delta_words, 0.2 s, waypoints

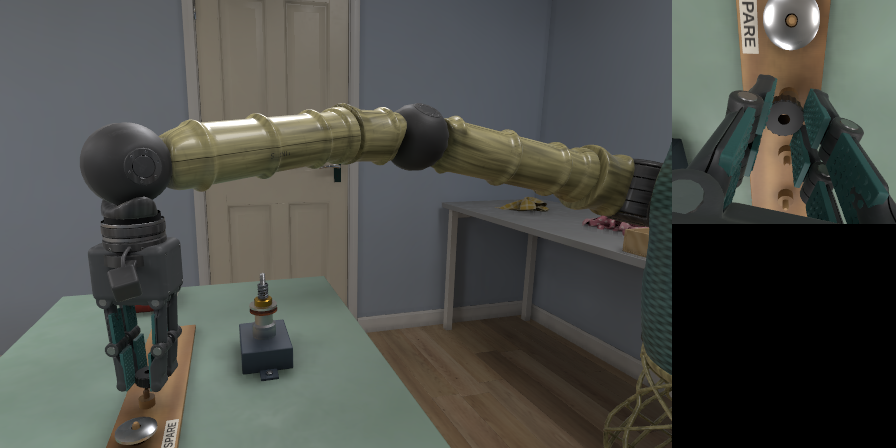R -218 255 457, 0 100 1, -100 0 2, 24. Camera 313, 0 19 98, 100 0 0

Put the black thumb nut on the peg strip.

R left 4 down 2 near 4 tipaway 0 close 8
